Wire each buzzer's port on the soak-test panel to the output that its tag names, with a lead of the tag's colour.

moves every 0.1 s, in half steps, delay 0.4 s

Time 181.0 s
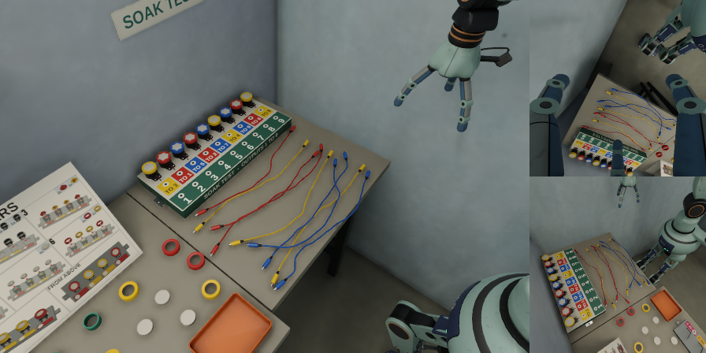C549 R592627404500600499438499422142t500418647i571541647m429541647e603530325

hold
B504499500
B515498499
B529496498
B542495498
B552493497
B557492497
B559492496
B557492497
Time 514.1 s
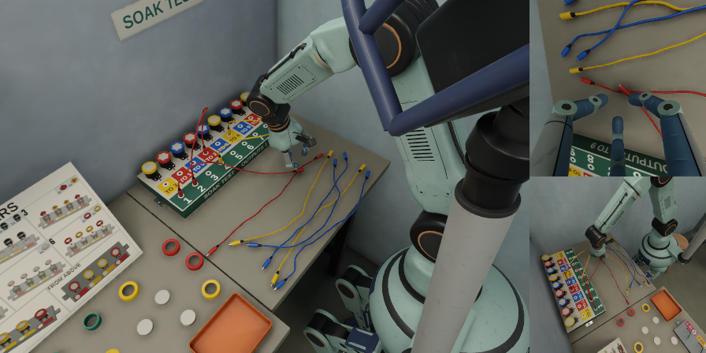C549 R517684419530595511411532467036t500475647i523513647m477513647e545566369

R501500503495500515500
R499500502
R499500502499500502500
R500500500
hold
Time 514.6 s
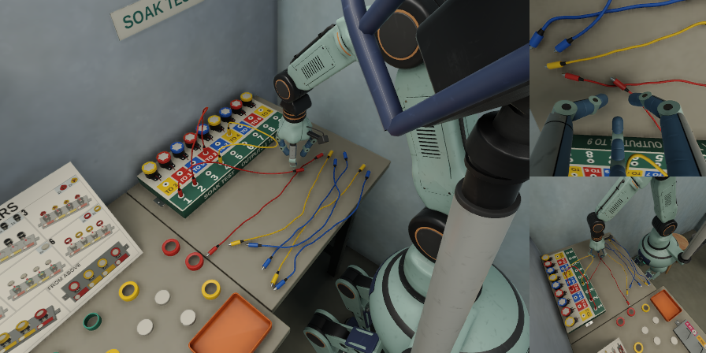C549 R516684421504600501406504466036t500475647i523513647m477513647e552562368

hold
hold
hold
hold
hold
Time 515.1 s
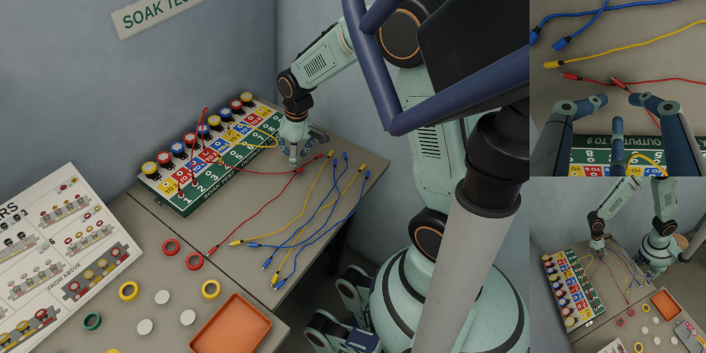C549 R516684421502600501406502466036t500475647i523513647m477513647e553562368

hold
Ri508504500m492505500
Ri512507502m488507502
Ri512507502m487507502
Ri512507502m487507502
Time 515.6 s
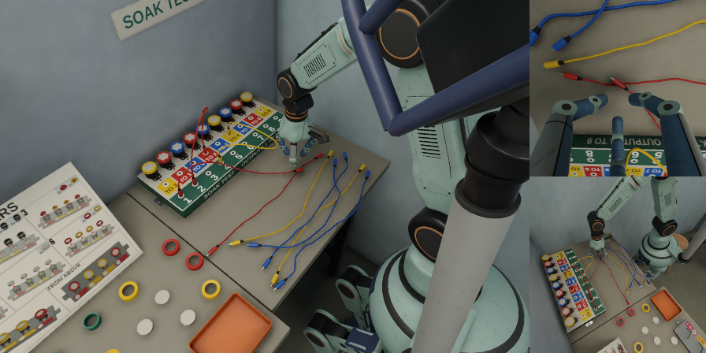C549 R516684421502600501406502466036t500475647i523513647m477513647e553562368

Ri511506500m489506500
Ri510506499m490506499
Ri509505499m491505499
Ri509505498m491506498
Ri508505498m493504498
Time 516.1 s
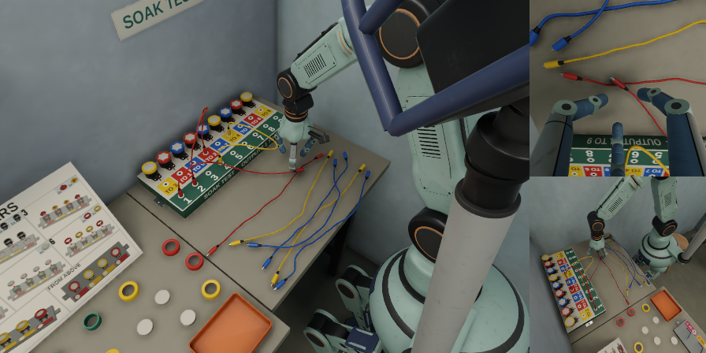C549 R516684421502600501406502466057t500475647i537521649m462521649e553562368

Rm495503499
hold
hold
Ri491495500m509495500
Ri488493501m513492501
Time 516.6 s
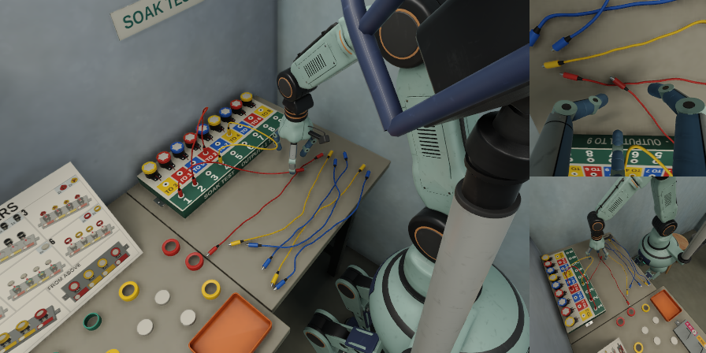C549 R516684421502600501406502466077t500475647i550529647m450529647e553562368

Ri488493501
Ri490494501m511494501
Ri490494500m511494500
Ri490494500m511494500
Ri490494499m511494499
Ri490494499m510494499
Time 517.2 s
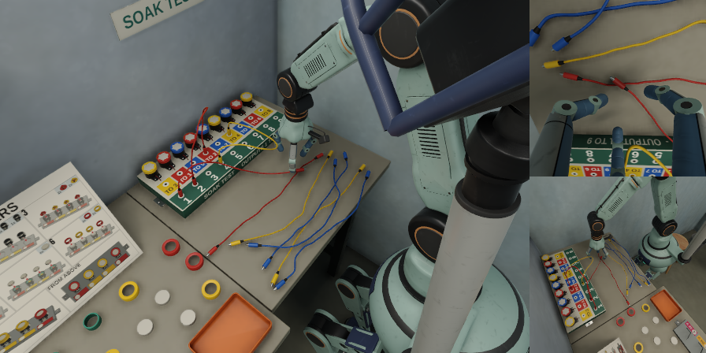C549 R516684421502600501406502466065t500475647i542524647m459524648e553562368

Ri492495499
hold
hold
hold
R498500499500496500500
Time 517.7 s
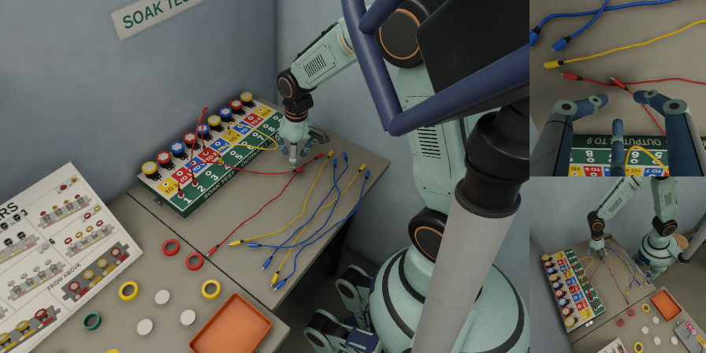C549 R516684421502600501406502466043t500475647i528516647m473516647e553562368

R498500499500490500500
R497500497500488500500
R496500494500488500500
hold
R497500497
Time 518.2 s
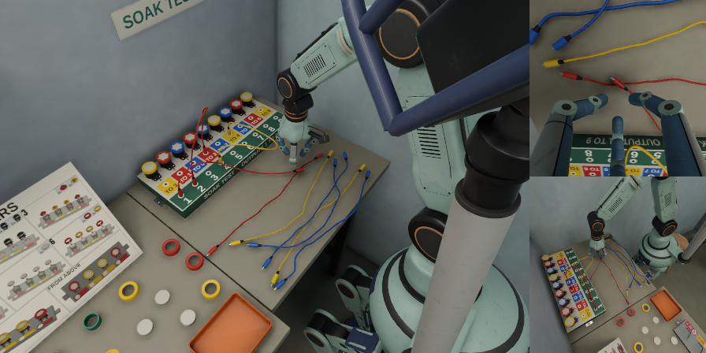C549 R516684421502600501407502463036t500475647i523513647m477513647e553562368

hold
hold
hold
hold
hold
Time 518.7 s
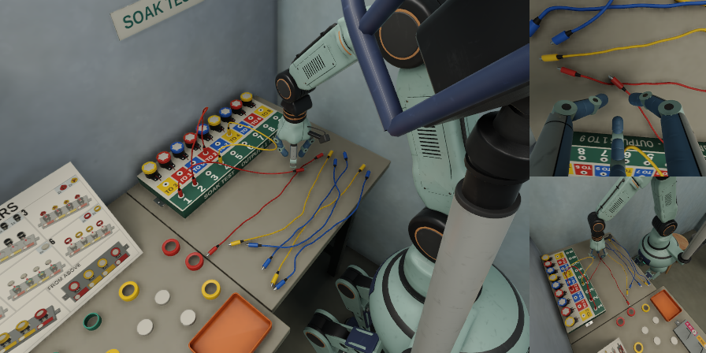C549 R515684420502600501410502457036t500475647i523513647m477513647e553562368

R508510494
R514522490
R517532489501502498500
R517538489
R508530494
R503522499
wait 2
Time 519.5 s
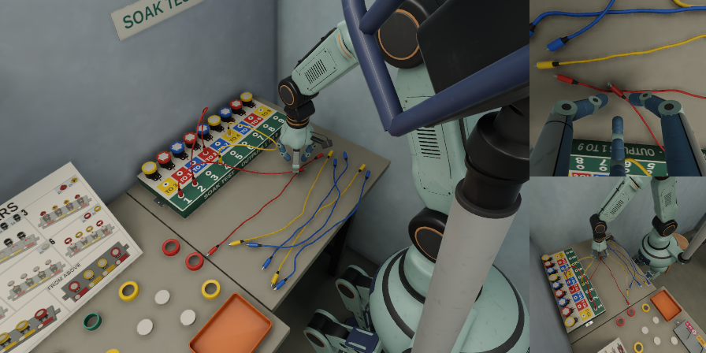C549 R518689418503600501409503458036t500475647i523513646m477513647e552563369

hold
R500500500
hold
Ri499500500m501500500
hold
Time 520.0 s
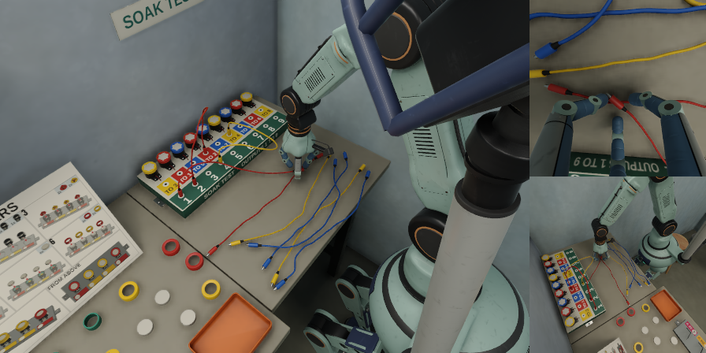C549 R519693417503600501409503458036t500475647i523513646m477513647e551564371

hold
hold
Rm501499500
Ri499499500
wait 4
R500508500i492496501m508495501
R500516500
R500512500i492495501m509495500
Ri491495499m508495499
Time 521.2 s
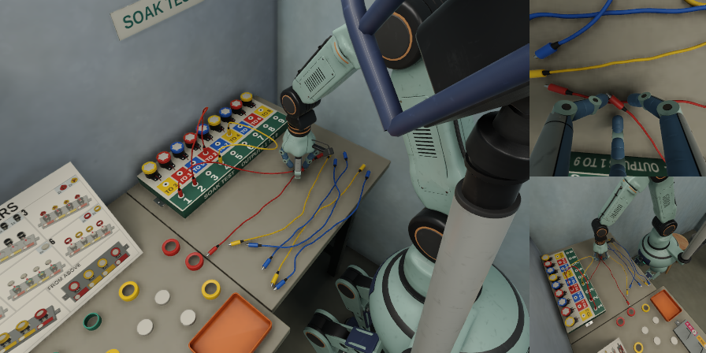C549 R519693417503600501409503458033t500475647i521512646m479512647e551564371

Ri491494499m511494498
Ri491494499m511494497
Ri490494497m511494495
Rt500501499i489494495m511496494
Rt500502499i490495494m510500495
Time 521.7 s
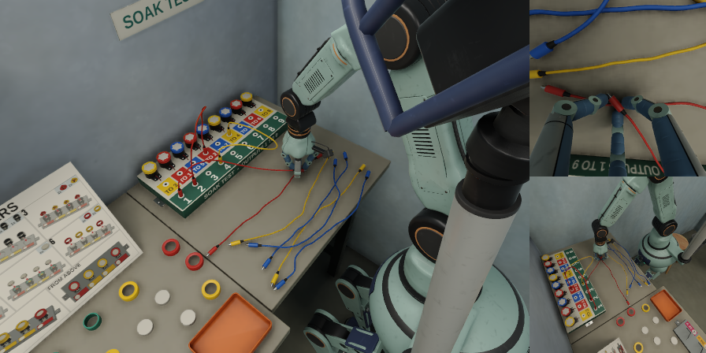C549 R519695417503600501409503458019t500475647i512507647m488507647e550565371

Ri492497495m508504496
R502506501500500500500
hold
Rt500500501i509505500m491505500
Ri508504499m492504499
